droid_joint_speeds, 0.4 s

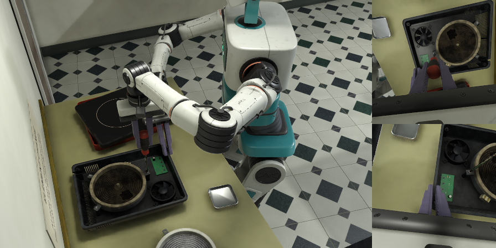R joints 72 2 -90 88 -95 62 -28, 337 187 56, -18 47 -87, 93 36 1, 8. L joints 120 61 -112 115 -75 88 159, 400 284 201, 0 0 -100, 95 32 0, 27. Torso joints 364. Base. Camera 248 1107 1035, 2 -74 -68, -100 -3 0

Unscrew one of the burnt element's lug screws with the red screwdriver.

[0.00, 0.00, 0.00, 0.00, 0.00, 0.00, 0.00, 0.96, 0.05, -0.01, 0.01, -0.02, 0.04, 0.04, -0.79, 1.00, -0.001, 0.000, 0.000, 0.000]
